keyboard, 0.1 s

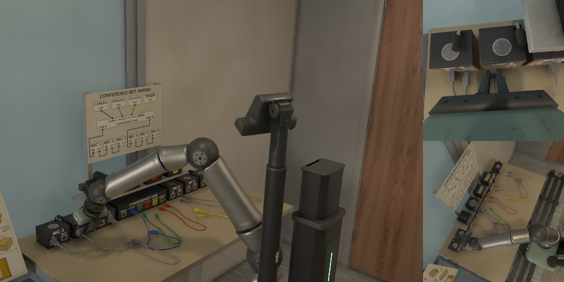R -426 771 1443, -41 84 36, 65 -1 76, 14. Base. Camera 806, 1 28 96, 100 -4 0

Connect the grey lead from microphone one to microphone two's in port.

> x14
